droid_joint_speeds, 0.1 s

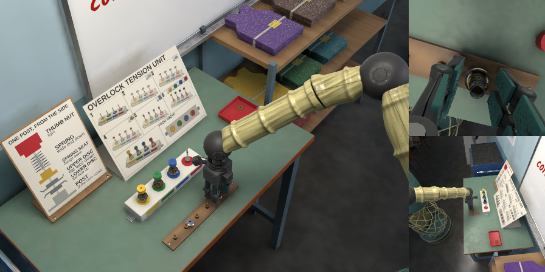R joints 124 12 41 98 -53 -52 42, 745 10 43, 0 0 -100, 27 -96 0, 42. Torso joints 588. Camera 32 509 1291, 56 -36 -75, -55 -84 -1

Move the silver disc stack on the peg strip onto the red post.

[-0.04, -0.01, -0.01, -0.02, -0.02, 0.02, 0.01, 0.62, -0.003]
